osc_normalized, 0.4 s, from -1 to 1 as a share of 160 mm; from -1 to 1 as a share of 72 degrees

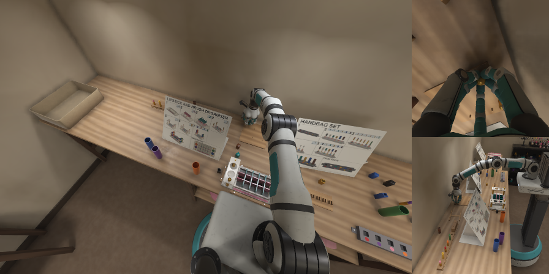R 765 182 832, 0 0 -100, 13 -99 0, 13, tips 0 -13 148, 14 -5 146, 9 13 147, -9 13 147, -13 -4 146. Base. Camera 10 214 1676, 51 20 -83, 36 -93 0

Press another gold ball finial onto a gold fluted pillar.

[-0.102, -0.034, 0.384, 0.000, 0.000, 0.000, 1.00, 0.000, 0.000, 0.000, 0.000, 0.000, 0.000, 0.000, 0.000, 0.000, 0.000, 0.000, 0.000, 0.000, 0.000, 0.000, 0.000, 0.000, 0.000]
